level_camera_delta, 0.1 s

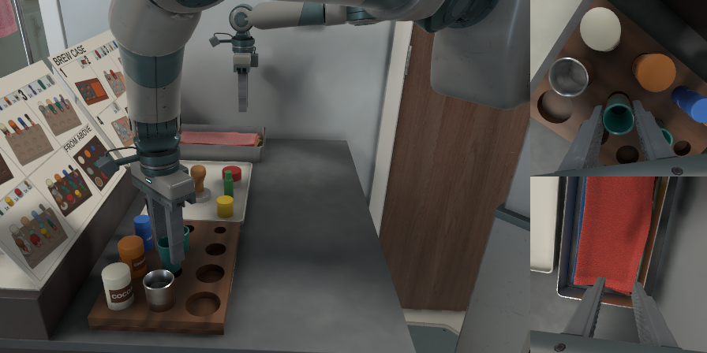R -62 428 1314, 0 100 0, 3 0 100, 39. L -168 489 653, 0 100 0, -69 1 73, 40. Base. Camera 571, 1 46 89, 100 -1 0

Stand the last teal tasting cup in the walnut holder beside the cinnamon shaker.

R500500500 L500507500500500500496 B500500500
